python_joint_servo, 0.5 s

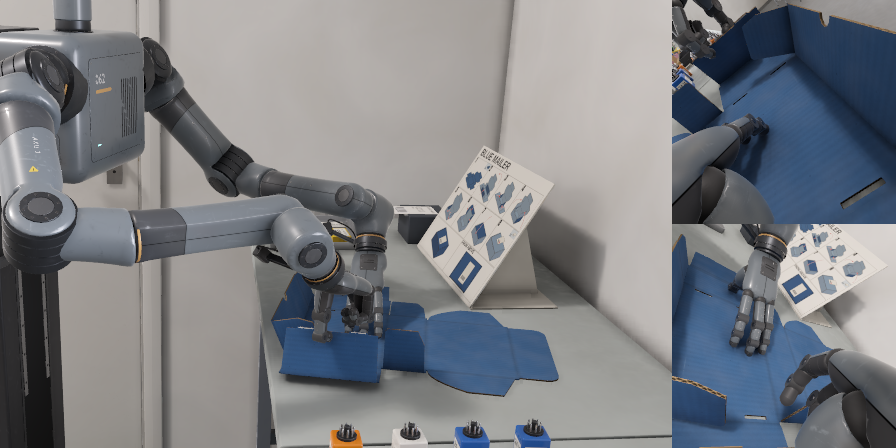R joints 27 52 -36 100 76 -53 -29, 580 -171 79, 5 8 -100, 49 87 9, 30, tips 22 17 111, 27 83 115, 6 44 75, -13 40 67. L joints 30 25 -31 80 63 -72 -54, 570 97 -6, 0 4 -100, -13 99 4, 96, tips 19 38 106, 33 -139 98, 6 -150 100, -22 -142 99. Torso joints 745. Base. Camera 759 -1372 600, -16 95 -27, 98 18 5
right.servo_j([0.479, 0.900, -0.620, 1.750, 1.328, -0.933, -0.501])
right.gripper.move(0.030)
right.move_thumb(0.022, 0.017, 0.111)
right.move_index(0.027, 0.083, 0.115)
right.move_middle(0.006, 0.044, 0.075)
right.move_ring(-0.013, 0.040, 0.067)
left.servo_j([0.517, 0.428, -0.538, 1.402, 1.107, -1.256, -0.949])
left.gripper.move(0.096)
left.move_thumb(0.019, 0.038, 0.106)
left.move_index(0.033, -0.139, 0.098)
left.move_middle(0.006, -0.150, 0.100)
left.move_ring(-0.022, -0.142, 0.099)
torso.move(0.745)
base.move(0.000, 0.000, 0.000)

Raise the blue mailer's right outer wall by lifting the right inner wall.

right.servo_j([0.497, 0.858, -0.654, 1.748, 1.274, -0.924, -0.451])
right.gripper.move(0.037)
right.move_thumb(0.017, 0.011, 0.114)
left.servo_j([0.534, 0.409, -0.565, 1.338, 1.103, -1.254, -0.970])
left.move_thumb(0.017, 0.035, 0.108)
left.move_index(0.032, -0.132, 0.106)
left.move_middle(0.006, -0.138, 0.111)
left.move_ring(-0.021, -0.136, 0.105)
torso.move(0.744)
base.move(0.000, 0.000, -0.002)
